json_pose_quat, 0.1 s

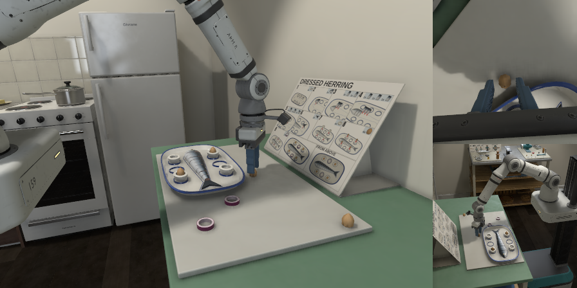R 645 137 43, 1 1 -100, -64 -77 -1, 35. Camera 350 -506 327, 27 92 -29, 95 -29 -4
{"arm": {"position": [0.645, 0.137, 0.043], "rotation": [0.004, -0.939, 0.343, -0.002], "gripper": 0.035}}

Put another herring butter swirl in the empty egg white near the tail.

{"arm": {"position": [0.646, 0.137, 0.035], "rotation": [0.005, -0.939, 0.343, -0.003], "gripper": 0.020}}
